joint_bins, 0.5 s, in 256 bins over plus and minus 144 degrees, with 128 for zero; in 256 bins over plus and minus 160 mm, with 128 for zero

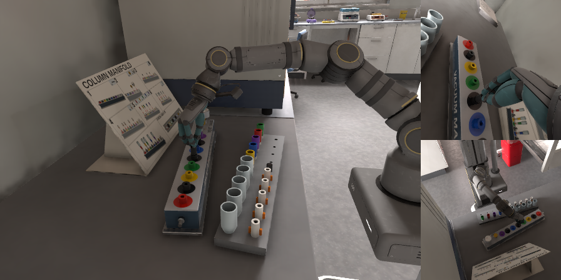R joints -147 -52 -120 60 -18 59 -44, 616 66 105, 0 1 -100, 60 80 0, 0, tips 13 33 105, 20 42 105, 6 43 105. Torso joints 459. Base. Camera 431 689 431, 19 -87 -44, -98 -20 -4

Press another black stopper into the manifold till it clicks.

128 127 127 129 127 127 128 0 128 131 127 127 126 127 128 126 127 128 128 128 128
